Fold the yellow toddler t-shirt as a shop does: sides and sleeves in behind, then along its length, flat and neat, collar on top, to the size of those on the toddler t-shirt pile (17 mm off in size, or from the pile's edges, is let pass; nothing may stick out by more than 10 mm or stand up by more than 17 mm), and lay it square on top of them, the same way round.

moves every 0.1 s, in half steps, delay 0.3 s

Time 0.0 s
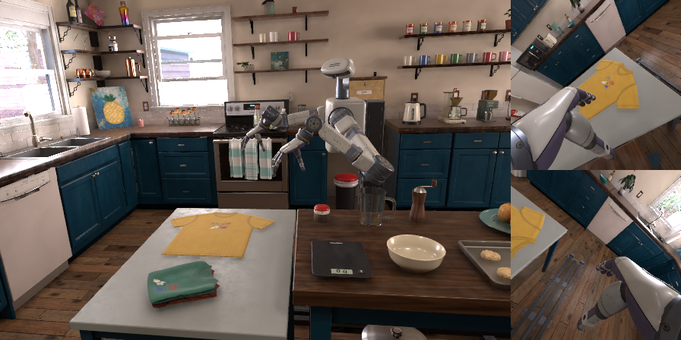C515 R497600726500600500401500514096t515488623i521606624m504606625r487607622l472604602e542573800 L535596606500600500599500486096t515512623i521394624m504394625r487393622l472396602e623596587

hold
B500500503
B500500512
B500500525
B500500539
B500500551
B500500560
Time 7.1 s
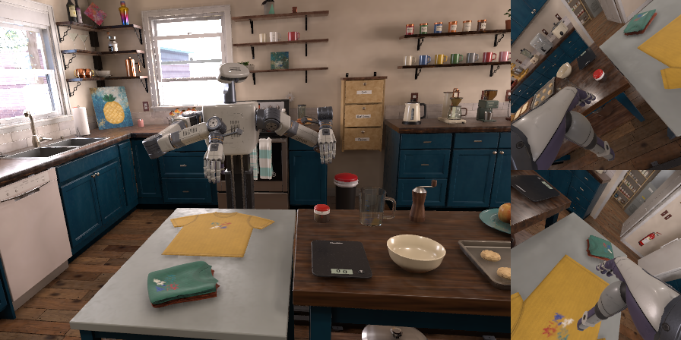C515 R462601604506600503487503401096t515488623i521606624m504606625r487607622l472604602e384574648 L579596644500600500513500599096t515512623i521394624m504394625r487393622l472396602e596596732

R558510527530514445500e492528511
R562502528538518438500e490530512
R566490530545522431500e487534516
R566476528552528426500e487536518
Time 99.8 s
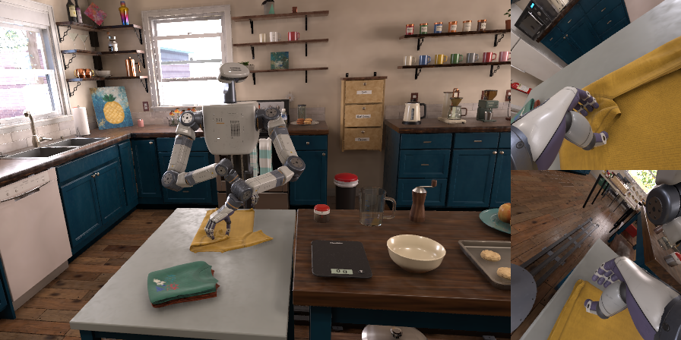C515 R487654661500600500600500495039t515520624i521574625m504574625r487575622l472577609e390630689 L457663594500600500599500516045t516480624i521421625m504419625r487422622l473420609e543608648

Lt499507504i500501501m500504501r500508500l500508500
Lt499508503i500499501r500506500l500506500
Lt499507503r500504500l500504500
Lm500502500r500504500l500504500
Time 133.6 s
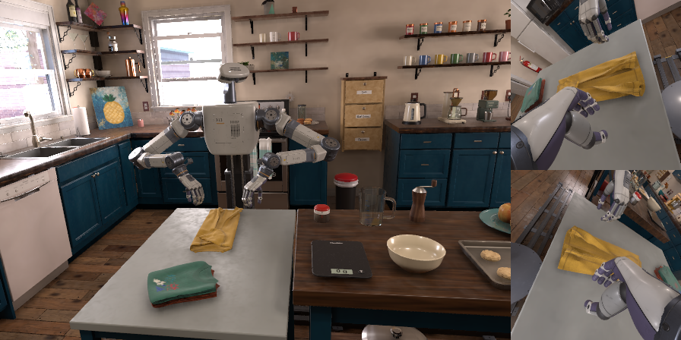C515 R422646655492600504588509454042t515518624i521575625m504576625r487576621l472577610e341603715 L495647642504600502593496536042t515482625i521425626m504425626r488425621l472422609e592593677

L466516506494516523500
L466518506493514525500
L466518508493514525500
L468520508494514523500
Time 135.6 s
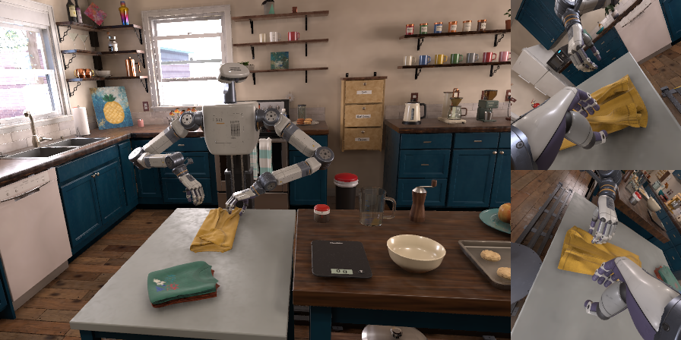C515 R422646655492600504588509454042t515518624i521575625m504576625r487576621l472577610e341603715 L471659646466594495593534512042t515482625i521425626m504425626r488425621l472422609e585605679

L477500506
L477500506
L479500506
L481500507
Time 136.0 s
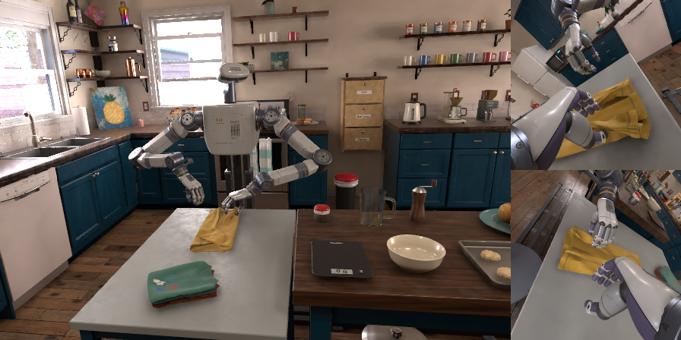C515 R422646655492600504588509454042t515518624i521575625m504576625r487576621l472577610e341603715 L467659647466594495593534512042t515482625i521425626m504425626r488425621l472422609e582608678

L485500503
L487500502
hold
hold
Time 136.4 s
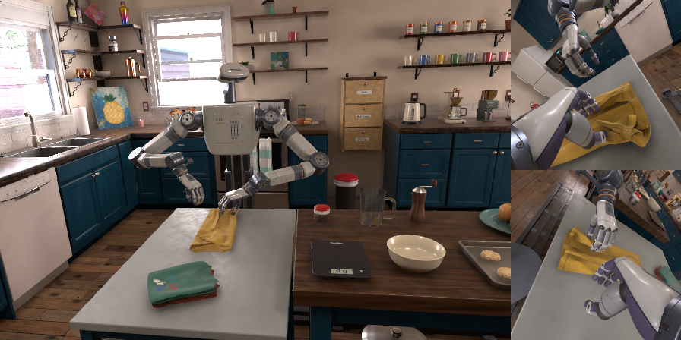C515 R422646655492600504588509454042t515518624i521575625m504576625r487576621l472577610e341603715 L463659648466594495593534512042t515482625i521425626m504425626r488425621l472422609e579611677

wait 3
L502500500
L506500501
L510500500
L512502500
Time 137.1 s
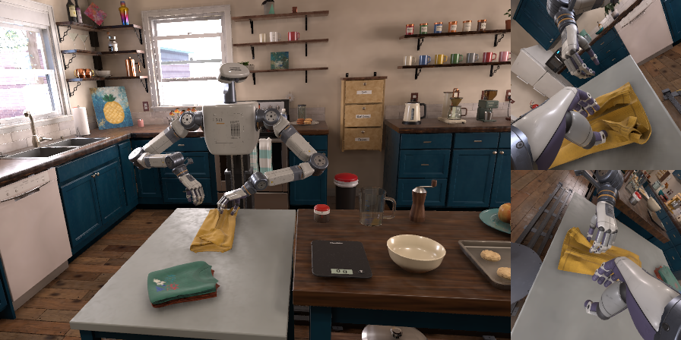C515 R422646655492600504588509454042t515518624i521575625m504576625r487576621l472577610e341603715 L461659648466594495593534512042t515482625i521425626m504425626r488425621l472422609e577612677

L514502499
L514502499
L516502499
L516502499
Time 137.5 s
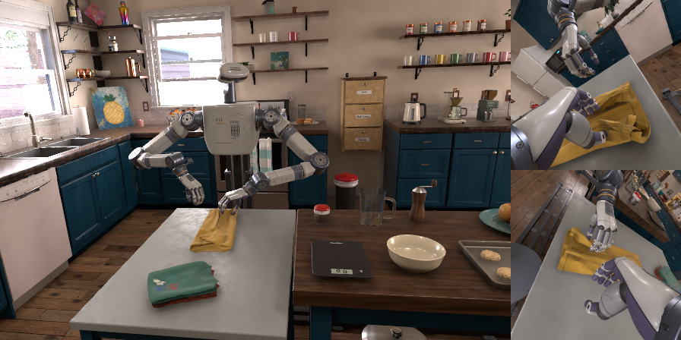C515 R422646655492600504588509454042t515518624i521575625m504576625r487576621l472577610e341603715 L463659648466594495593534512042t515482625i521425626m504425626r488425621l472422609e579611678

L516502499
L517500497
L516500499
L514502501
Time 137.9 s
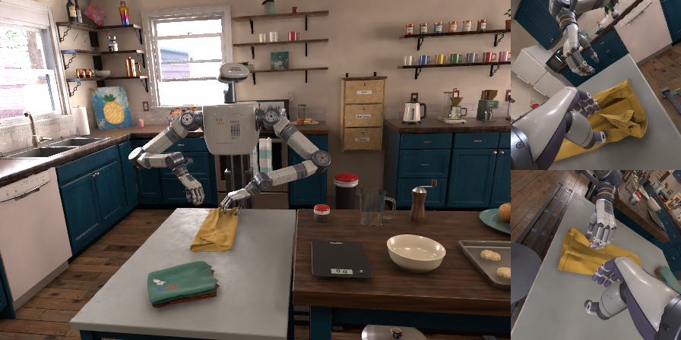C515 R422646655492600504588509454042t515518624i521575625m504576625r487576621l472577610e341603715 L466660648466594495593534512042t515482625i521425626m504425626r488425621l472422609e581609678

L510502500
L508502499
hold
hold
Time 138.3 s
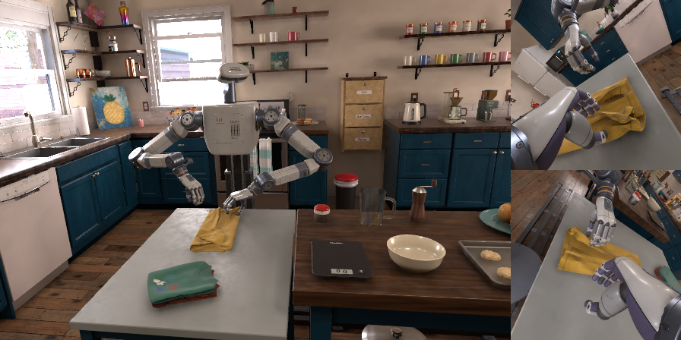C515 R422646655492600504588509454042t515518624i521575625m504576625r487576621l472577610e341603715 L469660648466594495593534512042t515482625i521425626m504425626r488425621l472422609e584606679

L500500500
hold
hold
L500492500502502498500i500501500l501501500
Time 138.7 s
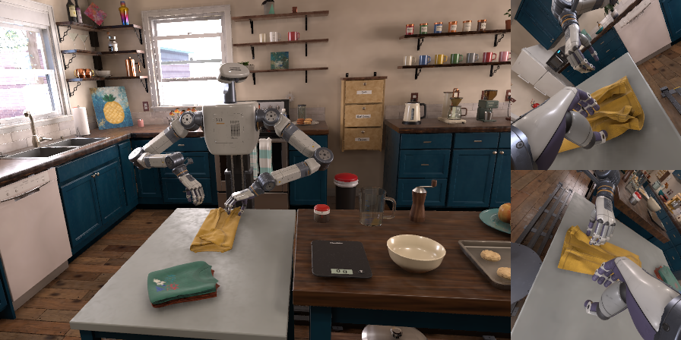C515 R422646655492600504588509454042t515518624i521575625m504576625r487576621l472577610e341603715 L470660648466594495593534512042t515481625i521425626m504425626r488425621l472422609e584606679

L502484500503504496500t500499500
L502476500501506494500
L502472502499506494500r500501500
L502474502499508492500
L502480502499510492500i500501500m500501500l500501500
L503490505500512490500
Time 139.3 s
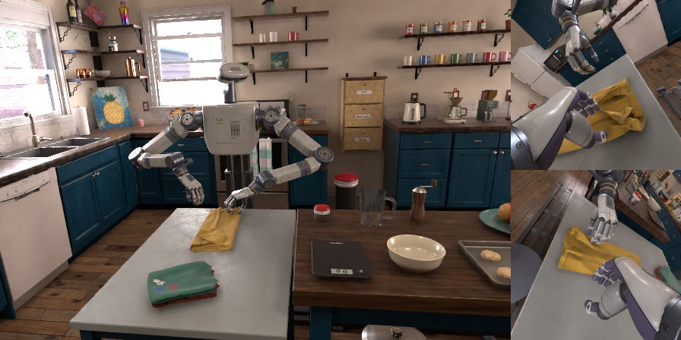C515 R422646655492600504588509454042t515518624i521575625m504576625r487576621l472577610e341603715 L471658648468595497594532510041t515481625i521425626m504425626r488425621l473423609e584604677

L504496509500516490500t500499500
L503498515498522487500
L505498517497526485500i500501500m500501500r500501500l500501500
L506498521497528483500
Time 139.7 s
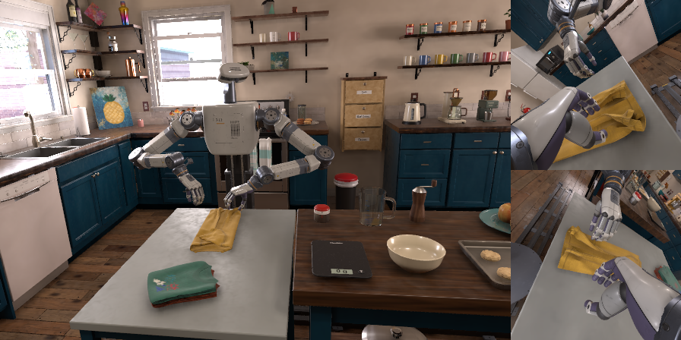C515 R422646655492600504588509454042t515518624i521575625m504576625r487576621l472577610e341603715 L471654648473596498596527504040t515481625i521426626m504426626r488426621l473424609e584603674

L506500523497530481500t500499500
L506500525497532481500
L506500525497532483500r500501500
L506498523499528486500
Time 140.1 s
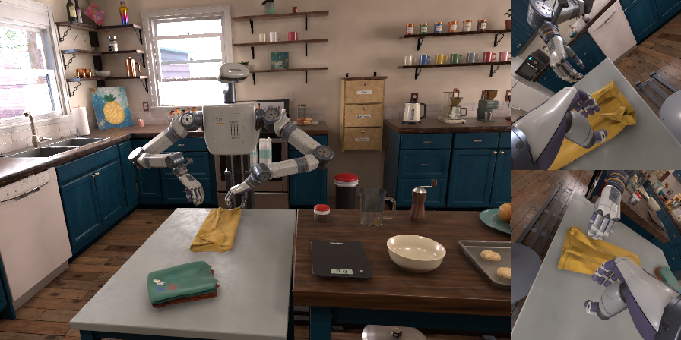C515 R422646655492600504588509454042t515518624i521575625m504576625r487576621l472577610e341603715 L473654651481598500598519490038t515480625i521427626m504427626r488426621l473424609e582601670

L505500519498524487500t500499500i500501500m500501500l500501500
L503500515500518490500
L502502511499512492500
L501506506
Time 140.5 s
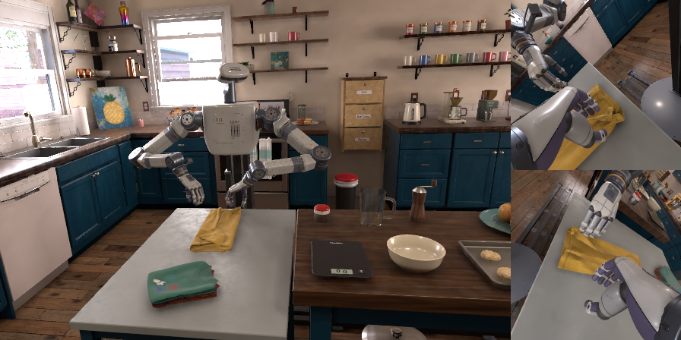C515 R422646655492600504588509454042t515518624i521575625m504576625r487576621l472577610e341603715 L475654657494600500594505467037t515479625i521427626m504427626r488427621l473425609e578601665

L501512504
L502520502
L500524500
L500524500
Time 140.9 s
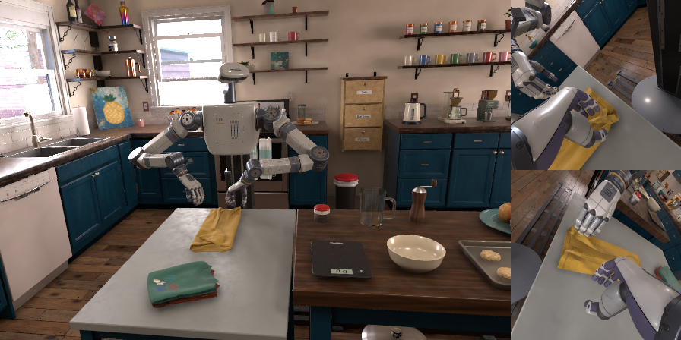C515 R422646655492600504588509454042t515518624i521575625m504576625r487576621l472577610e341603715 L475654659500600500591500458036t515479625i521428626m504428626r488427621l473425609e576601662

L500520500
L500512500
hold
hold
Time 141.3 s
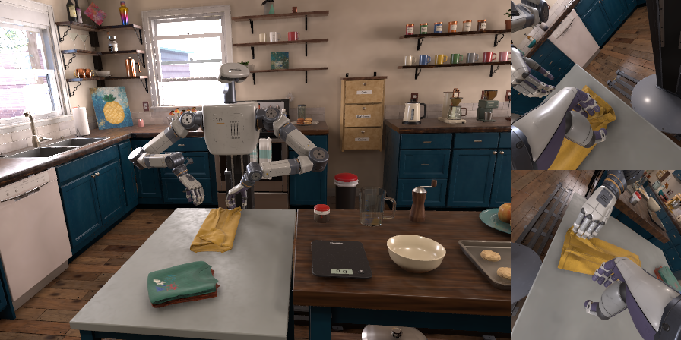C515 R422646655492600504588509454042t515518624i521575625m504576625r487576621l472577610e341603715 L475658659500600500591500458036t515479625i521428626m504428626r488427621l473425609e575602663

Lt500498500i500501500m500501500r500505500l500505500
Lt500494499i500504499m500502499r500507500l500507500
Lt500496500i500504500m500504500r500504500l500503500
L500500502t500490498i500506499m500503499r500504500l500504500
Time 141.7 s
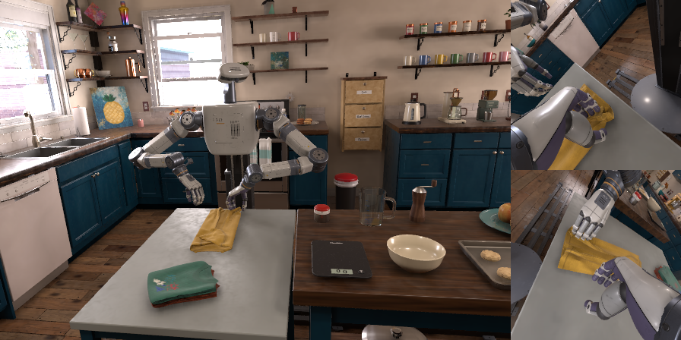C515 R422646655492600504588509454042t515518624i521575625m504576625r487576621l472577610e341603715 L475660659500600500591500458036t515479625i521428626m504428626r488427621l473426609e575603663

Lt500499500i500501500m500502500r500499500l500499500
Lt500491498i500505499m500502499r500504500l500504500
Lt500504501i500499501m500501501r500498500l500498500
L498502500t500498500i500501500r500503500l500503500
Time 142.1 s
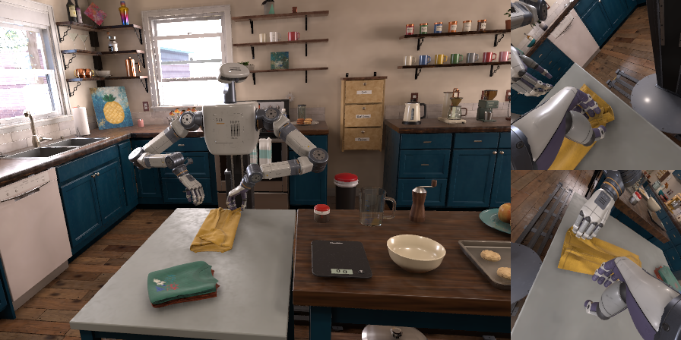C515 R422646655492600504588509454042t515518624i521575625m504576625r487576621l472577610e341603715 L475660659500600500591500458026t515473624i521433625m504431625r488433621l472431610e575603663

Lt501489497i500506498m500503499r500503500l500503500
Lt502475491i500513496m500507497r500505500l500505500
Lt503472488i500515495m500509497
Lt504474486i499515494m501509497r500502500l500502500
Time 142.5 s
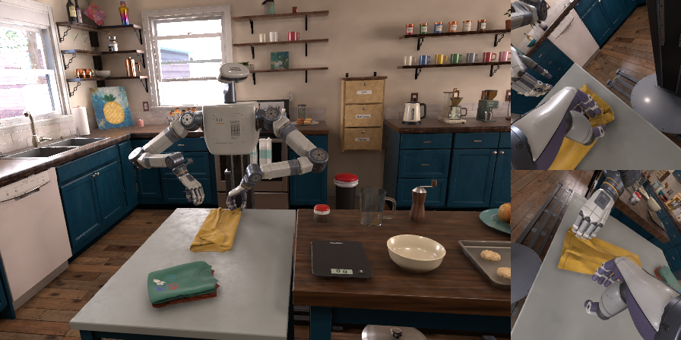C515 R422646655492600504588509454042t515518624i521575625m504576625r487576621l472577610e341603715 L475660660500600500591500458021t515470624i521435625m504433626r488435622l472433610e575603663

Li499516494m501507498r500502500l500502500
L498500500t504476486i499518493m500507498r500503500l500503500
Lt504475486i500519493m500507498r500503500
Lt504475485i499520492m500508497r500503500l500503500
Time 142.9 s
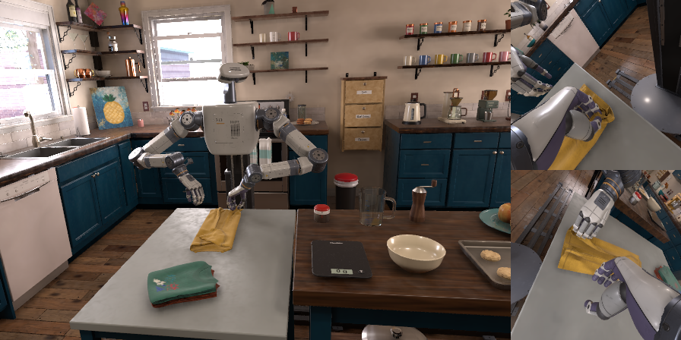C515 R422646655492600504588509454042t515518624i521575625m504576625r487576621l472577610e341603715 L475660660500600500591500458000t516454619i520441623m504440623r488439622l472437610e575603663

L500500502t504474484i499522491m501509497r500503500l500503500
Lt504474484
Lr500502500
L498500500t505473484i504523490m500510496l500502500
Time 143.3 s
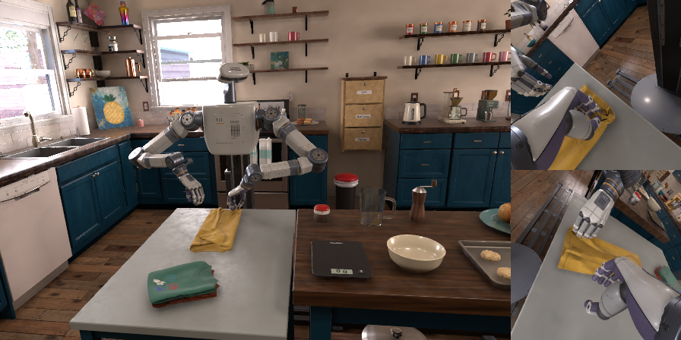C515 R422646655492600504588509454042t515518624i521575625m504576625r487576621l472577610e341603715 L475660660500600500591500458000t516452619i519440625m504441623r488443622l472441610e575603663

Lr500501500
Li502524490m500511496r500501500
Lt503473483i500525489r500502500l501501500
Li498526489
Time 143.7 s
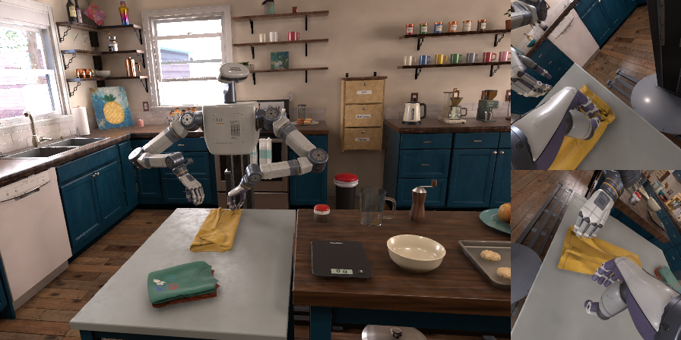C515 R422646655492600504588509454042t515518624i521575625m504576625r487576621l472577610e341603715 L475660660500600500591500458000t517451619i519440625m504442624r488445622l472443610e575603663

Lm501509496l500501500
Lt503474483r500501500
Li499527488l500501500
Lt503473483r500501500
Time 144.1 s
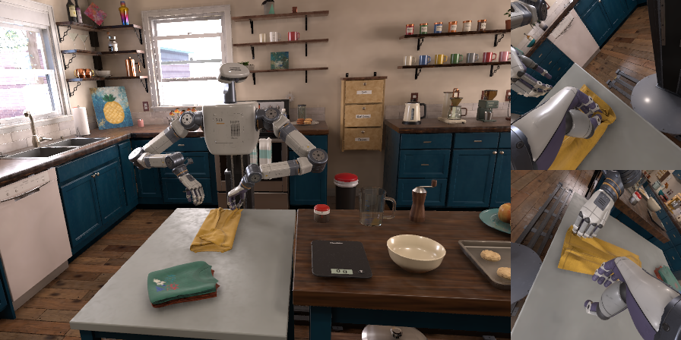C515 R422646655492600504588509454042t515518624i521575625m504576625r487576621l472577610e341603715 L475660660500600500591500458000t518450619i520439626m504445624r488447622l473444610e575604663

Li499527488
L498498502498496498500m501508496l500501500
L493496503499494496500r500501500
L491496504497492493500i498528488
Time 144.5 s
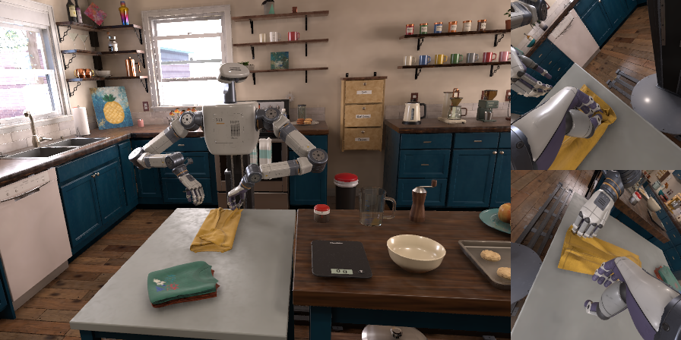C515 R422646655492600504588509454042t515518624i521575625m504576625r487576621l472577610e341603715 L475660660500600500591500458000t520450619i523439626m504446624r488448622l472445610e575604663

L489494504496490491500
L489494504496488489500m500509496
L487494504496486489500t502473482i497528487l500501500
L487494504496486487500
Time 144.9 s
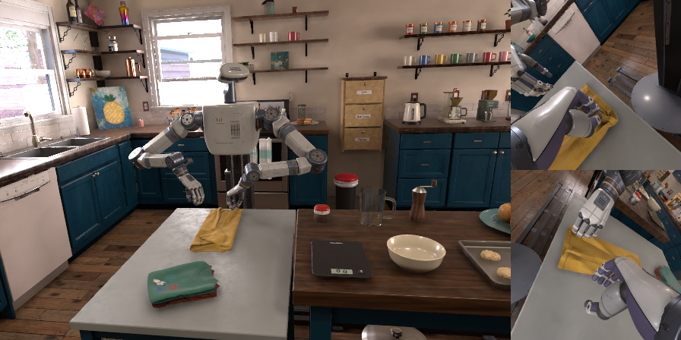C515 R422646655492600504588509454042t515518624i521575625m504576625r487576621l472577610e341603715 L473659660503600498592496462000t519449619i522439626m504446624r488449622l472446610e573604663

L487496504496486487500t502472482i497529487
L487496502498488489500
L489498502498488489500r500501500
L489500504498488487500
